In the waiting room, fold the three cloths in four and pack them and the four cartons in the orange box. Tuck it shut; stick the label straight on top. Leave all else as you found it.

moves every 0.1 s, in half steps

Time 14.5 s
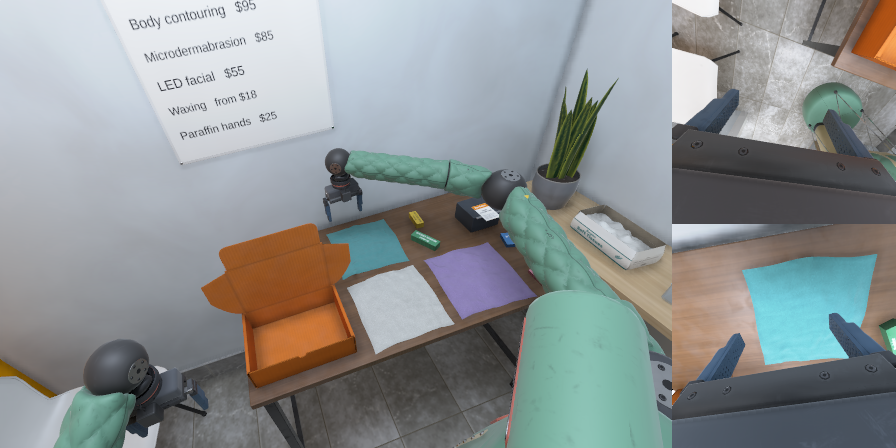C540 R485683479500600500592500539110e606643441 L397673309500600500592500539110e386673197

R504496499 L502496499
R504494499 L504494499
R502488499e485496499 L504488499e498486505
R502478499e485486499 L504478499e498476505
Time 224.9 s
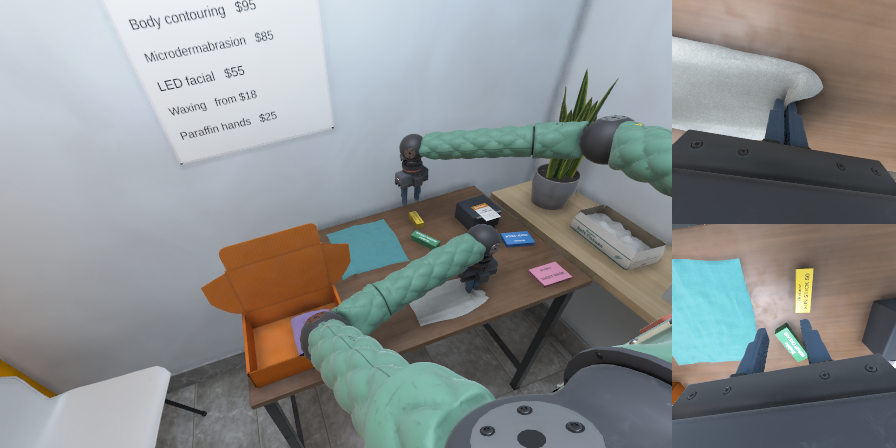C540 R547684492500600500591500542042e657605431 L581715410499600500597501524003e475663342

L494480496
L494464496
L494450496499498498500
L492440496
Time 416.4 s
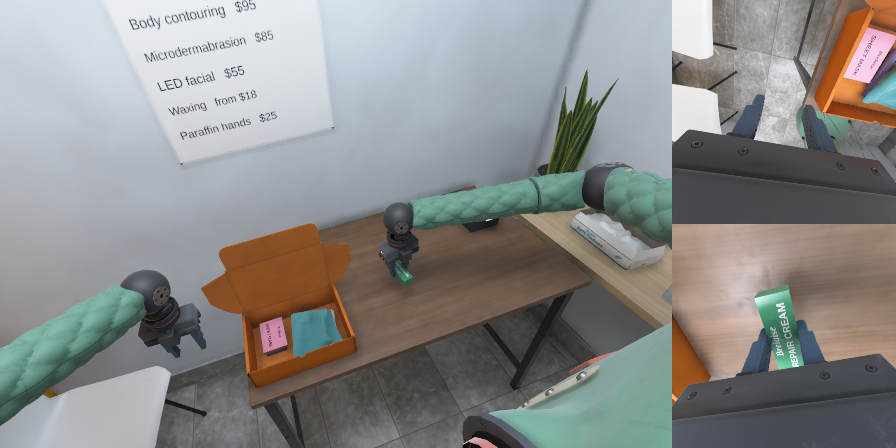C540 R525696416500600499590500543033e650625410 L393670346500600500595500530050e369572228

R453472438500508500500e443514507
R453470438500508500500e441512508
R452472440500508500500e439514506
R448470442500508500500e434512506
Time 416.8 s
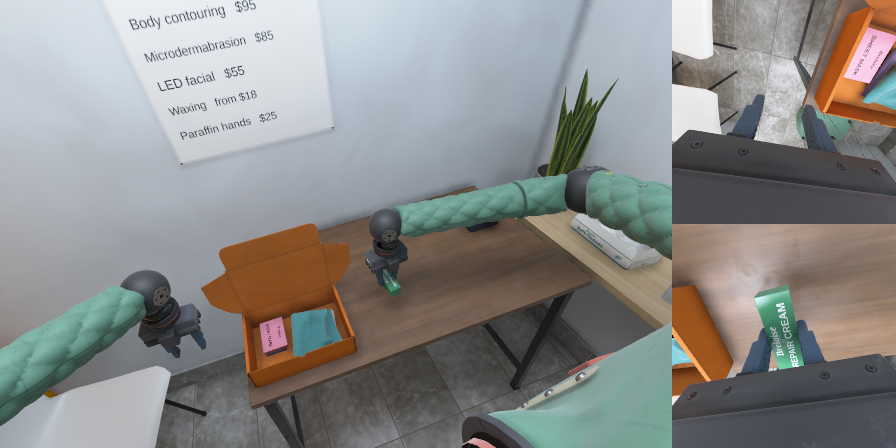C540 R514691403501600500593500537033e640628412 L393670345500600500595500530050e369572228

R447474444498508501500e432512505
R444478449500508500500
R440482455501508502500
R436484461501506502500
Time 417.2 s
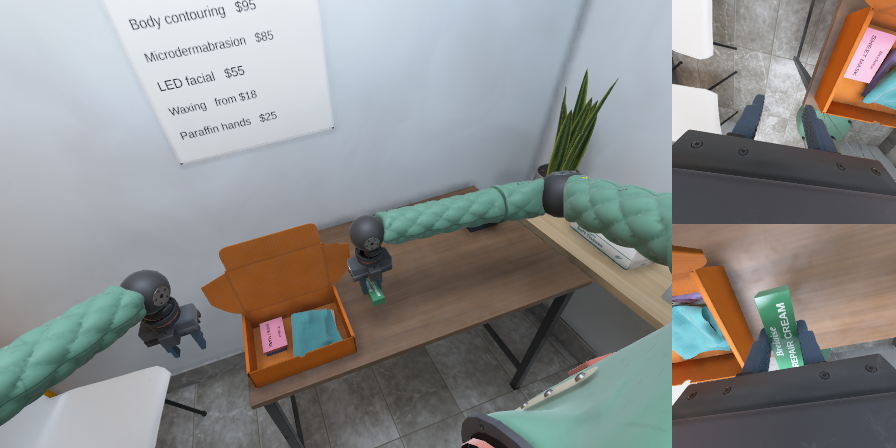C540 R501686393500600500595500532033e626630412 L393670346500600500595500530050e369572228

R434488468
R429490472e412506497
R426492475e409502495
R424494477e408502492
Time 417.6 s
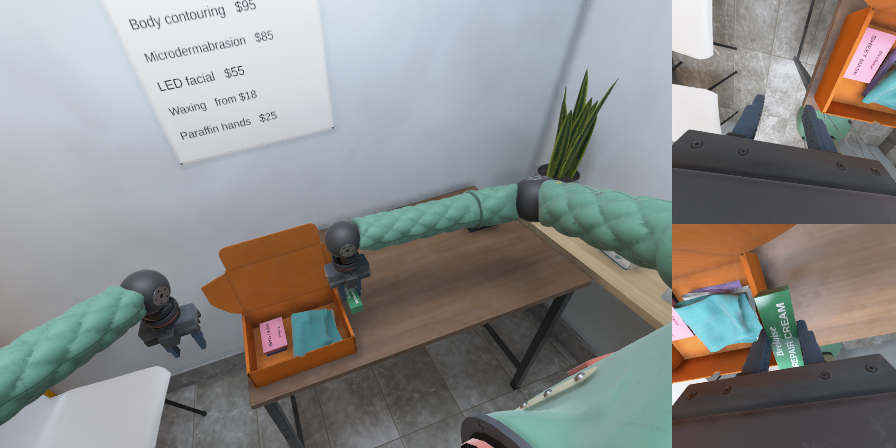C540 R486685388500600500595500531033e610631412 L393670346500600500595500530050e369572228

R425494479
R425494479
R423496478
R421498481
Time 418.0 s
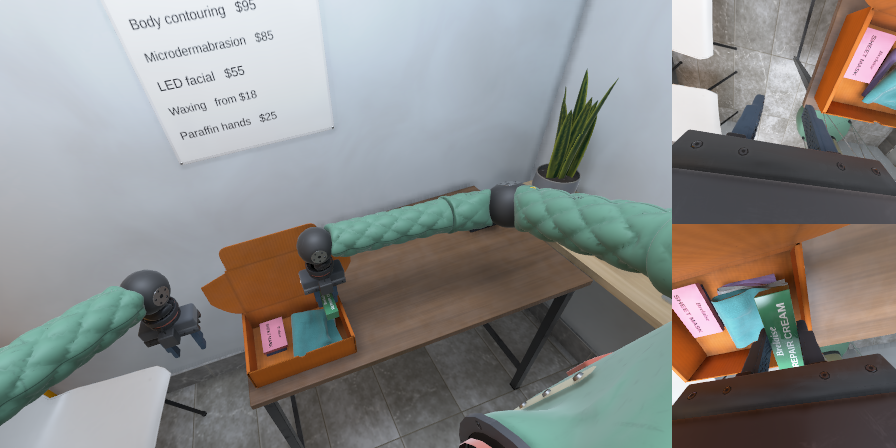C540 R470685384500600500595500531033e594632410 L393670345500600500595500530050e369572228

R419498479e405498478
R419498481e407494477
R419498481e408496473
R422500483e411498469
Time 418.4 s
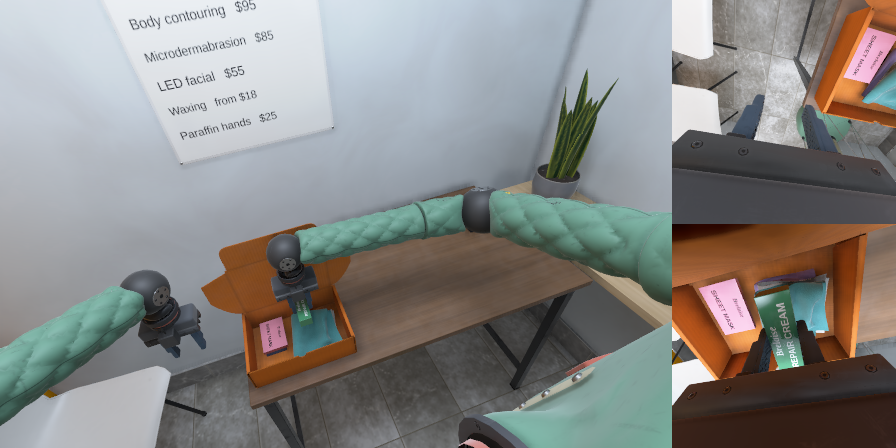C540 R452685380500600499595500531033e576632406 L393670345500600500595500530050e369572228

R425500484
R429502484
R434506487
R442514491
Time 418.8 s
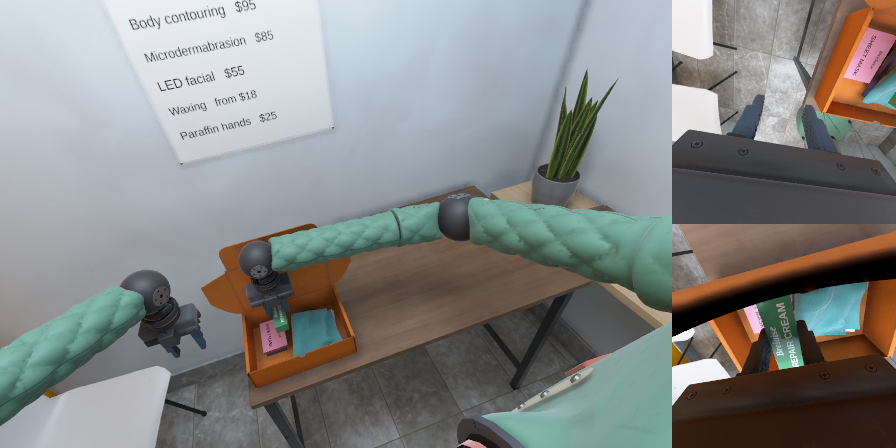C540 R437687378500600499595500531033e562631400 L393670345500600500595500530050e369572228

R451534494
R463556496e451516462
R480566498e465520468
R494562500
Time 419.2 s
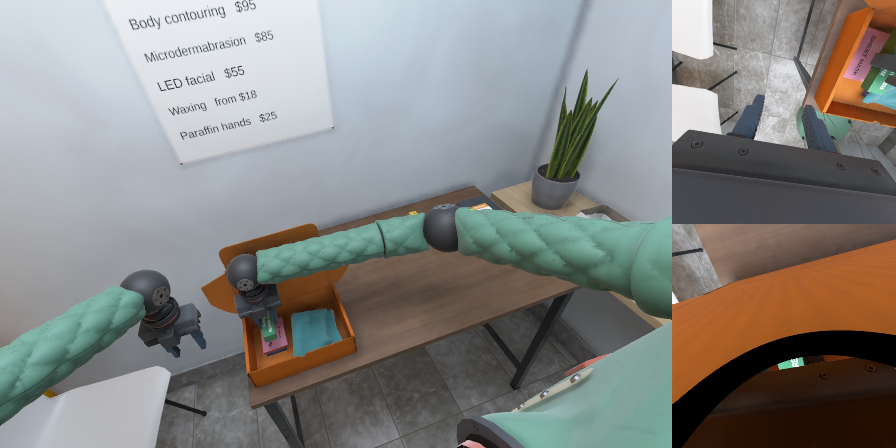C540 R428697377500600500595500531033e554634394 L393670346500600500595500530050e369572228

R504550499
R504536499
R502516499
hold
